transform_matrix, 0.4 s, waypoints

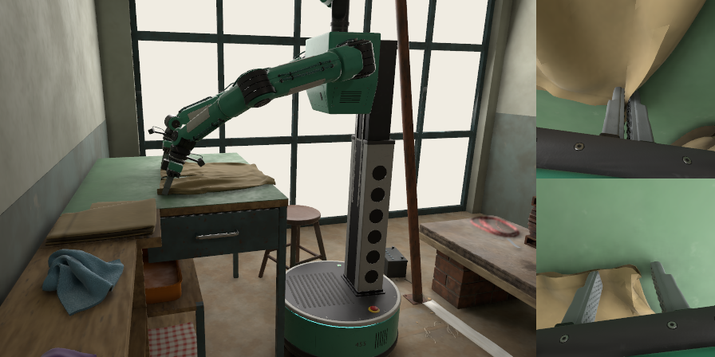R 792 -348 817, 26 1 -96, 10 -99 1, 54. L 754 140 817, 37 3 -93, -9 100 -1, 4. Base. Camera 642 1588 1225, -18 -95 -25, -98 18 1
right matrix: 0.959 0.100 0.264 0.792 0.099 -0.995 0.015 -0.348 0.264 0.012 -0.965 0.817; gripper: 0.054
left matrix: -0.924 -0.089 0.372 0.754 -0.085 0.996 0.028 0.140 -0.373 -0.006 -0.928 0.817; gripper: 0.004
base: 0.000 0.000 0.000

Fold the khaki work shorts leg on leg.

right matrix: 0.960 0.099 0.262 0.792 0.100 -0.995 0.010 -0.356 0.261 0.016 -0.965 0.814; gripper: 0.066
left matrix: -0.925 -0.089 0.370 0.754 -0.084 0.996 0.030 0.140 -0.371 -0.003 -0.929 0.815; gripper: 0.006
